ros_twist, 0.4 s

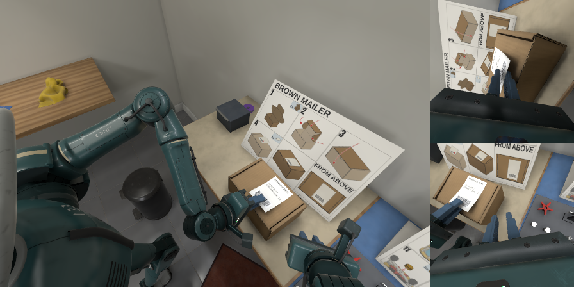R 508 -210 990, 49 36 -80, 59 -81 0, 18. L 495 -60 941, 90 -4 -44, -44 0 -90, 10. Base. Camera 279 -202 1502, 32 55 -77, 83 -55 -5

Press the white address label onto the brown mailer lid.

right_twist: {linear: {x: -0.001, y: 0.004, z: -0.001}, angular: {x: 0.00, y: 0.00, z: 0.00}}
right_gripper: {position: 0.018}
left_twist: {linear: {x: -0.007, y: 0.000, z: 0.011}, angular: {x: 0.00, y: 0.00, z: 0.00}}
left_gripper: {position: 0.014}
cmd_vel: {linear: {x: 0.000, y: 0.000}, angular: {z: 0.000}}
